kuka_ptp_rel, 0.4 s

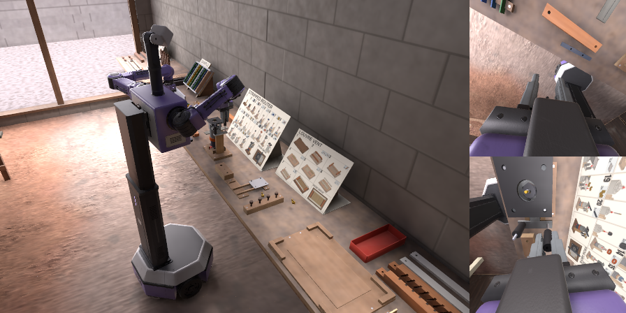R joints 120 8 60 92 99 80 135, 461 22 253, -1 0 -100, 100 4 -1, 17. L joints 84 111 98 121 -52 -110 56, 328 500 254, 0 0 -100, 17 -98 0, 34. Torso joints 809. Base. Camera -543 -1534 1131, 48 70 -52, 82 -57 -1

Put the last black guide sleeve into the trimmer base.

R: PTP_REL {A1 -2.46, A2 -1.29, A3 -2.39, A4 -0.02, A5 -0.39, A6 -4.29, A7 2.33}
R: GRIP(0.0)
L: PTP_REL {A1 0.01, A2 0.06, A3 -0.06, A4 0.05, A5 -0.06, A6 0.08, A7 -0.06}
